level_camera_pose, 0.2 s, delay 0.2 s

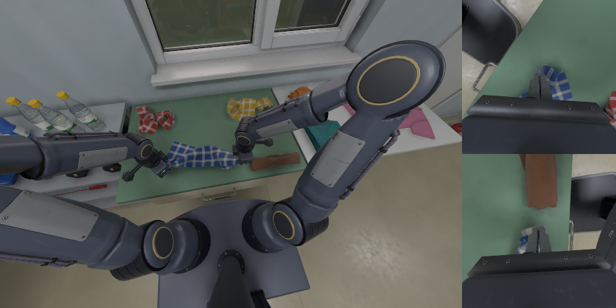R 49 603 319, -2 100 9, 14 9 -99, 3. L -281 603 262, -2 100 9, -74 -7 67, 2. Base. Head -10 60. Camera 1432, 0 87 50, 100 0 0
R512651330498600509514509401003 L430651316498600509426493567002 B500500500 E500500

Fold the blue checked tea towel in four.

R513658324500600503514503401001 L431659309500600503425498566000
